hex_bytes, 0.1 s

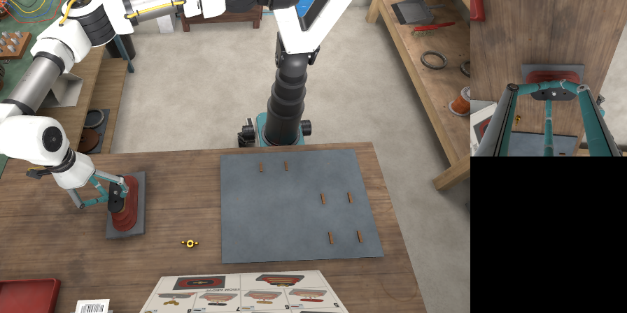R -369 715 282, 2 100 0, 37 0 93, 21, tips 0 -2 199, 4 3 200, -37 21 199. Base. Camera 822, -3 87 49, 100 3 0

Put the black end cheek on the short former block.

80080182B800800800E03800800800800800800800800800800800800
